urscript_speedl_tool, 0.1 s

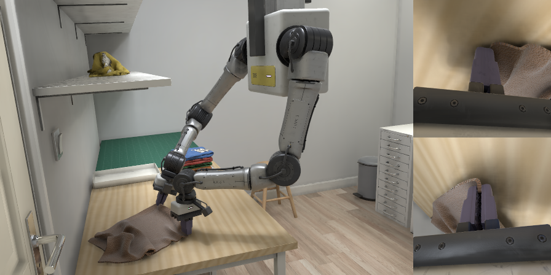R -223 541 1284, -41 91 -9, 88 42 20, 4. L -104 560 1077, -6 100 -4, -81 -7 -58, 0. Base. Camera 576, -1 22 98, 100 6 0

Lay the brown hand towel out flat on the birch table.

speedl(in_tool([0.000, 0.000, 0.000, 0.00, 0.00, 0.00]), a=5) # right
rq_move(252) # right
speedl(in_tool([0.000, 0.001, -0.021, 0.00, 0.00, 0.00]), a=5) # left
rq_move(254) # left
set_base([0.000, 0.000, 0.00])
